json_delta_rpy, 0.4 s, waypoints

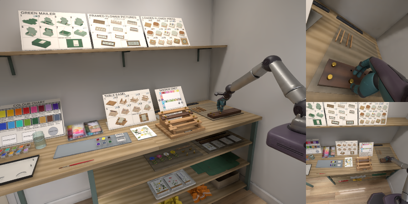R 723 -111 75, 0 -1 -100, 94 -33 0, 24, tips 15 27 125, 24 66 126, 6 66 126, -10 40 66, -21 39 60. Base. Camera -350 997 580, 88 -38 -27, -40 -91 -4

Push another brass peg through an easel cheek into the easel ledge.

{"arm": {"position": {"x": 0.0, "y": 0.2, "z": -25.0}, "thumb": {"thumb_x": 0.3, "thumb_y": -0.7, "thumb_z": 0.4}, "index": {"index_x": 0.0, "index_y": -0.1, "index_z": 0.0}, "middle": {"middle_x": 0.0, "middle_y": 0.6, "middle_z": 0.2}, "ring": {"ring_x": -0.1, "ring_y": -0.3, "ring_z": -0.3}, "little": {"little_x": 0.3, "little_y": -0.1, "little_z": 0.1}}, "base": {"forward": 0.2, "left": 0.0, "turn_left": 0.0}}
